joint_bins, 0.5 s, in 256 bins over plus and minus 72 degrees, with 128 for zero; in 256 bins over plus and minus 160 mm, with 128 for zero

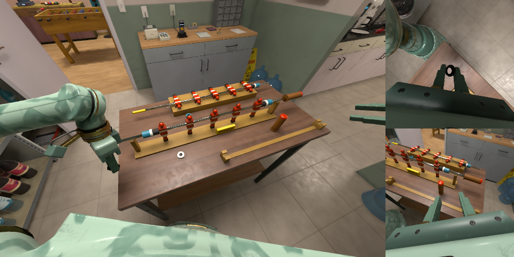R joints 24 67 3 75 139 -87 -55, 514 -507 222, 62 60 -51, 78 -56 29, 42. L joints 74 72 -75 136 138 -120 71, 267 280 133, -29 -2 -96, 53 83 -18, 20. Torso joints 370. Base. Head 7 50. Camera 131 9 522, 63 8 -77, 12 -99 0

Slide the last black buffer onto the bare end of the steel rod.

128 128 128 128 128 128 128 97 119 139 147 106 118 154 61 39 128 128 128 128 128 128
